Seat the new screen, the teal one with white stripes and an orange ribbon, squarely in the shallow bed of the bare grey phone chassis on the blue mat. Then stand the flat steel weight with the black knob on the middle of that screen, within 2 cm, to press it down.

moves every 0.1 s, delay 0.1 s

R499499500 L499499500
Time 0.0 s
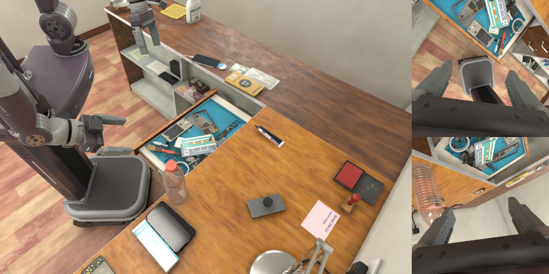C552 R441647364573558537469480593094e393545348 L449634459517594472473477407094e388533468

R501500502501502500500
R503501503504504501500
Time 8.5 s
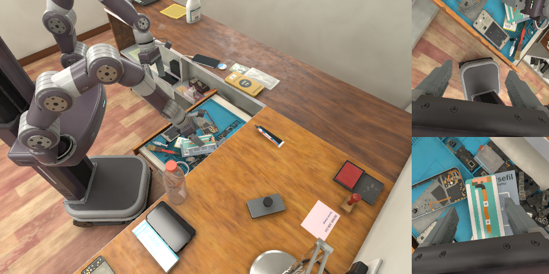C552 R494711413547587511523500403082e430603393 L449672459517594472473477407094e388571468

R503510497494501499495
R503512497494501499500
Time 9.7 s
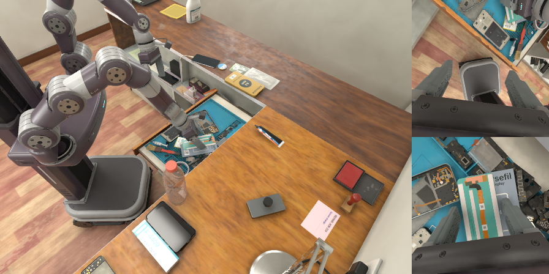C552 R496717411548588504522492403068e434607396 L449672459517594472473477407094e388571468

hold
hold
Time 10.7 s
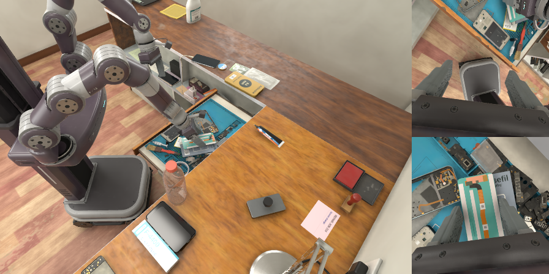C552 R496714412548587505524493403065e433604395 L449672459517594472473477407094e388571468

R479490511502487500500
R478494511503487501500
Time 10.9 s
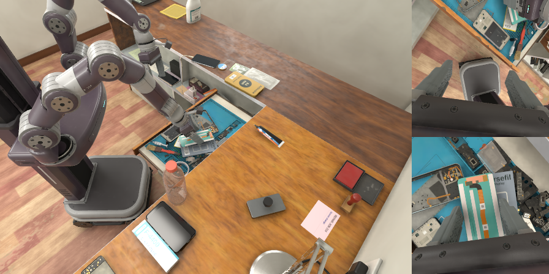C552 R492711414548587509530493405065e430601395 L449672459517594472473477407094e388571468

R479497509503488501500
R479498508502489501500
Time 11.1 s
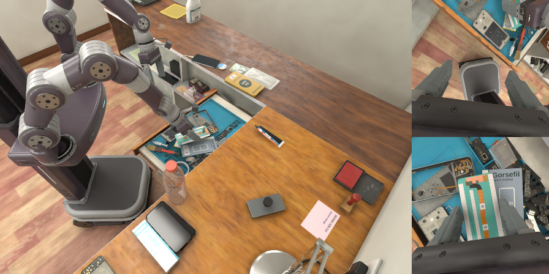C552 R488709416547587515539495408065e425601393 L449672459517594472473477407094e388571468

R482498507501490501500e471514489 Le500499500
R485499506501492501500e477512491 Le502499500
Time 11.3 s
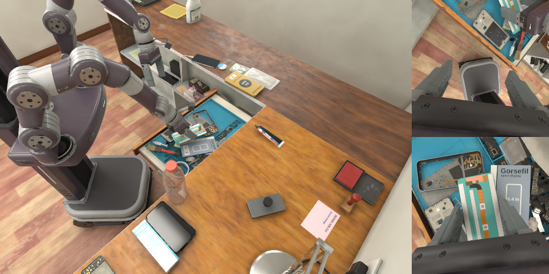C552 R485709417545587519545496411065e418604390 L449672459517594472473477407094e388571468

R490500503501495501500e487507494
Re495502497
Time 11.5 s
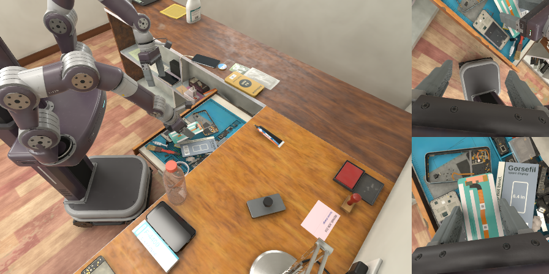C552 R481708419543587523552497414065e413606388 L449672459517594472472477407094e388571468

hold
hold
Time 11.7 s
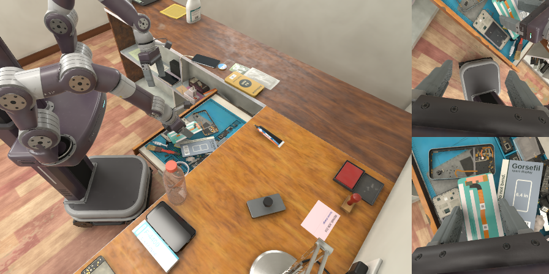C552 R480709420542587525553498415065e412607387 L449672459517594472473477407094e388571468

R498499501500499499500
R493500506500496499500
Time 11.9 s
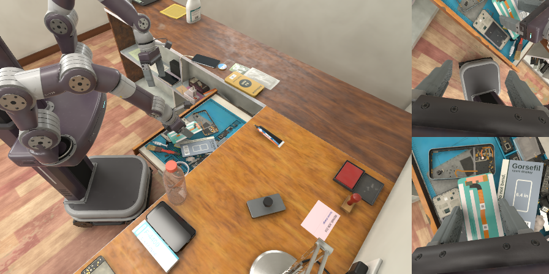C552 R480709420542587525553498415065e412607387 L449672459517594472473477407094e388571468

R488501513500493500500
R483502520500490500500
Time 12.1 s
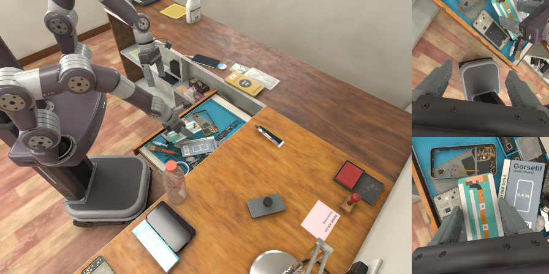C552 R479709421542587526555498417065e411608387 L449672459517594472473477407094e388571468

R481503524500488500500
R481505522500489500500
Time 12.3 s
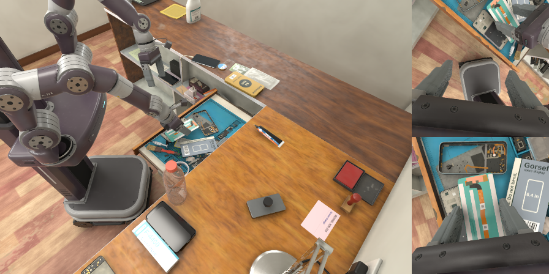C552 R476709424540587528561497421065e409609388 L449672459517594472473477407094e388571468

R484508518500491500500
R490511510500494500500
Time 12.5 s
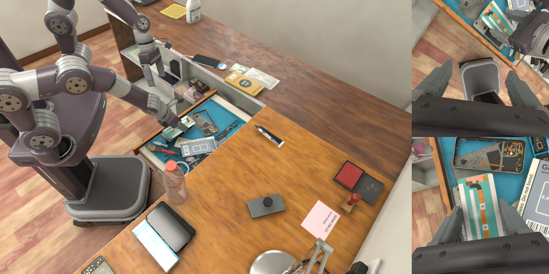C552 R472711429538587531567497426065e407610389 L449672459517594472473477407094e388571468

R495514503
R499512499e503508501
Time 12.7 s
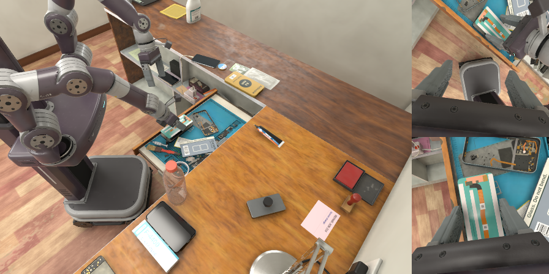C552 R470712432537587533570497429065e406613390 L449672459517594472473477407094e388571468

R500508498e504504501
R499505499
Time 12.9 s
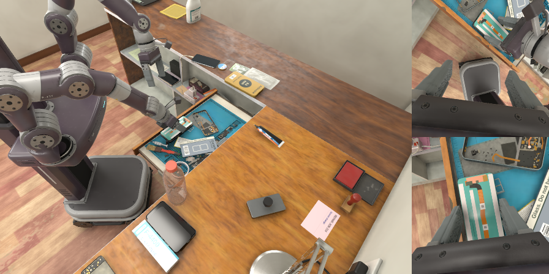C552 R469716432536587533571497430065e407615390 L449672459517594472473477407094e388571468

R499504499
hold
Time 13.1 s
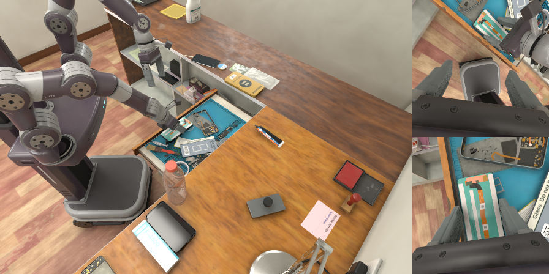C552 R469717432536587533571497430065e407616390 L449672459517594472473477407094e388571468

hold
hold
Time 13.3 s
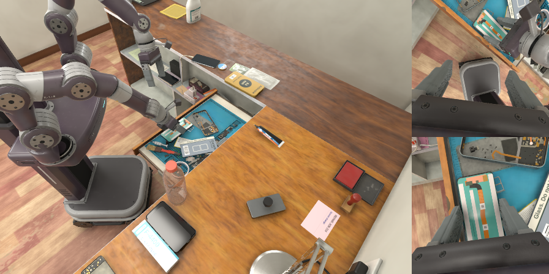C552 R469718432536587533571497430065e407616390 L449672459517594472473477407094e388571468

R500499500500500500510
R500499500500500500505
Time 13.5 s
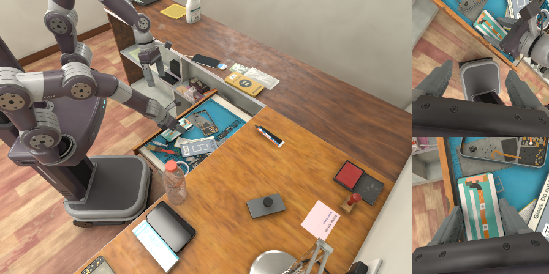C552 R469718432536587533571497430065e407616390 L449672459517594472473477407094e388571468

hold
hold
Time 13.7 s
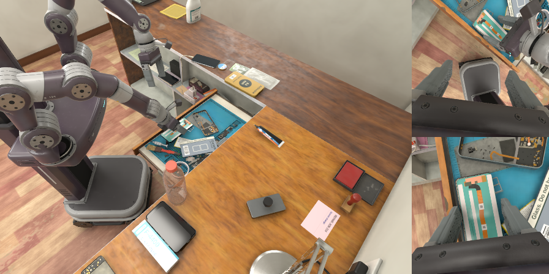C552 R470718431536587533571497430070e408616390 L449672459517594472472477407094e388571468

R498498500
R499496500
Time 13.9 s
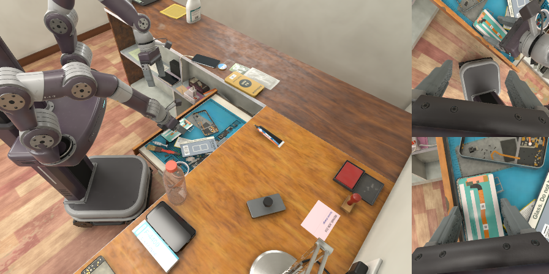C552 R470718431536587533571497430069e408616390 L449672459517594472473477407094e388571468

R498495500
R498495500
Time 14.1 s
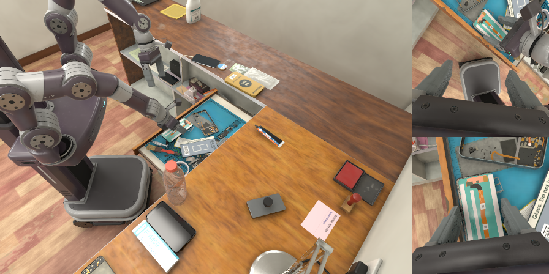C552 R470717431536587533571497430070e408616390 L449672459517594472473477407094e388571468

hold
R499497500
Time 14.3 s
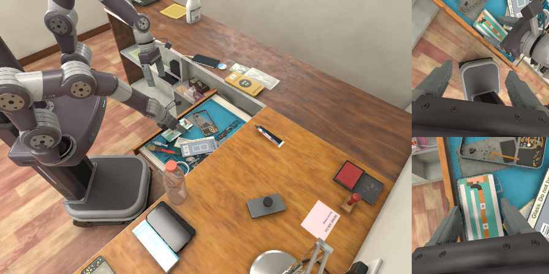C552 R470717431536587533571497430069e407615390 L449672459517594472473477407094e388571468

hold
R499498501500500500460
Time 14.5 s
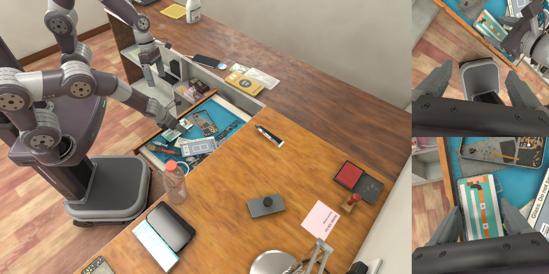C552 R470717431536587533571497430070e407615390 L449672459517594472473477407094e388571468

R499499501500500500460
R499500500501500500460
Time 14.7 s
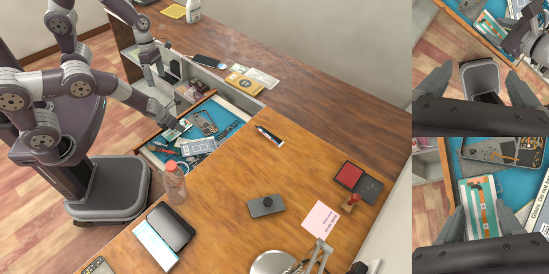C552 R470717431537587533571497430055e407615390 L449672459517594472473477407094e388571468

R499500499501500500484
hold
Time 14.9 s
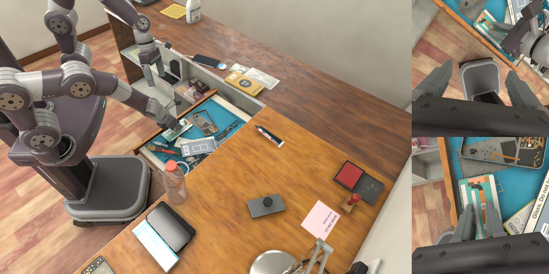C552 R469717432536587533571497430014e407615390 L449672459517594472473477407094e388571468

hold
R499500500 L499499500
R499501500
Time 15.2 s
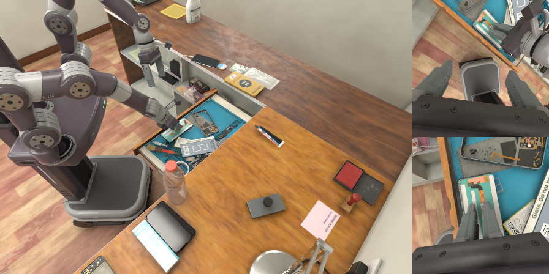C552 R470717431536587533571497430014e407615390 L449672459517594472473477407094e388571468

R499502499
R500503499
